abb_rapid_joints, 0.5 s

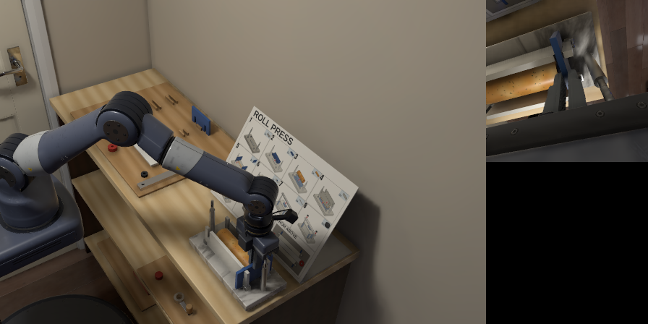R joints 53 62 47 0 71 -50, 431 -493 92, 0 0 -100, -5 -100 0, 7. Torso joints 563. Base. Camera -165 -1126 1122, 50 59 -63, 78 -62 4
MoveAbsJ [53.1,62.2,47.0,0.2,70.8,-50.4], vmax, fine, tool0;
g_MoveTo 6.9;
Set_torso [562.9];
Set_base [0.0,0.0,0.0];

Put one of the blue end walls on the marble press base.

MoveAbsJ [53.1,62.1,47.0,0.2,70.9,-50.4], vmax, fine, tool0;
g_MoveTo 17.0;
